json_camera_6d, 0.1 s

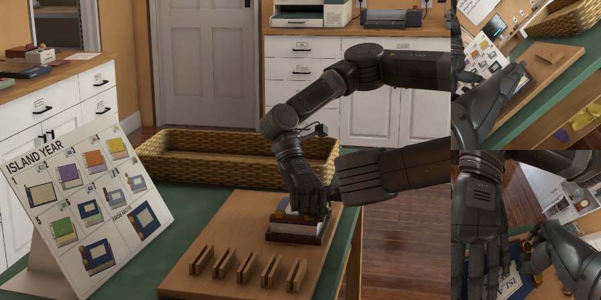R 180 151 1523, 3 96 29, 43 25 -87, 19, tips 17 23 106, 17 70 107, 7 44 74, -10 40 66, -22 39 59. L 257 168 1619, -23 88 41, 85 39 -36, 30, tips 55 -104 75, 27 -143 96, 5 -153 102, -17 -145 97, -40 -123 85. Base. Camera 667, -3 -96 -29
{"right": {"position": [0.180, 0.151, 1.523], "rotation": [0.902, -0.147, 0.406, 0.431, 0.249, -0.867], "gripper": 0.019, "thumb": [0.017, 0.023, 0.106], "index": [0.017, 0.070, 0.107], "middle": [0.007, 0.044, 0.074], "ring": [-0.010, 0.040, 0.066], "little": [-0.022, 0.039, 0.059]}, "left": {"position": [0.257, 0.168, 1.619], "rotation": [0.474, -0.271, 0.838, 0.850, 0.388, -0.356], "gripper": 0.030, "thumb": [0.055, -0.104, 0.075], "index": [0.027, -0.143, 0.096], "middle": [0.005, -0.153, 0.102], "ring": [-0.017, -0.145, 0.097], "little": [-0.040, -0.123, 0.085]}, "base": [0.000, 0.000, 0.000]}

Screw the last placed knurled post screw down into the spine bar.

{"right": {"position": [0.180, 0.151, 1.524], "rotation": [0.903, -0.147, 0.404, 0.430, 0.250, -0.868], "gripper": 0.014, "thumb": [0.017, 0.027, 0.106], "index": [0.017, 0.065, 0.107], "middle": [0.007, 0.044, 0.074], "ring": [-0.010, 0.040, 0.066], "little": [-0.021, 0.039, 0.059]}, "left": {"position": [0.258, 0.170, 1.619], "rotation": [0.476, -0.271, 0.837, 0.853, 0.374, -0.364], "gripper": 0.027, "thumb": [0.056, -0.104, 0.075], "index": [0.027, -0.144, 0.097], "middle": [0.005, -0.147, 0.108], "ring": [-0.017, -0.145, 0.097], "little": [-0.040, -0.123, 0.085]}, "base": [0.000, 0.000, 0.000]}
